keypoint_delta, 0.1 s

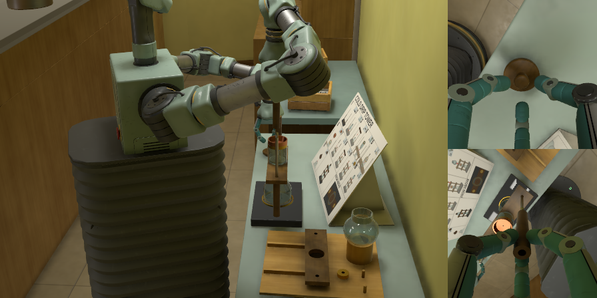R 123 527 1473, -1 100 0, -100 -1 -2, 13, tips 0 -14 146, 11 7 146, -15 8 146. L 140 870 1947, 0 100 0, 52 0 86, 34, tips 0 25 146, 21 -13 146, -22 -13 147. Base. Camera 933, -2 42 91, 100 4 0

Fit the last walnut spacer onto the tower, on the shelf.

R500503499487499500514499501t500510495i485495492m516491490 L500500500502500504498500496i500500500m500500500 B500500500
